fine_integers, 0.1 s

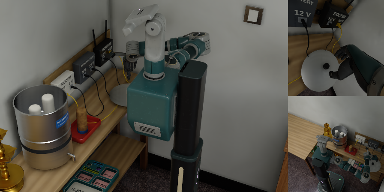R 376 -517 154, -1 -1 -100, 51 -86 0, 57, tips 14 10 124, 21 82 125, 4 83 125, -12 83 121, -27 85 109. Base. Camera -392 1258 1331, 29 -77 -56, -93 -36 1
37639,-51712,15403,30235,8363,-131,5694,1442,1043,12381,2077,8191,12513,391,8284,12511,-1244,8291,12141,-2747,8467,10906,0,0,0

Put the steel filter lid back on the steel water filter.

37304,-53094,11219,30176,8620,-141,5692,1416,1002,12399,2080,8191,12511,407,8332,12515,-1243,8258,12139,-2792,8524,10882,2,-3,2
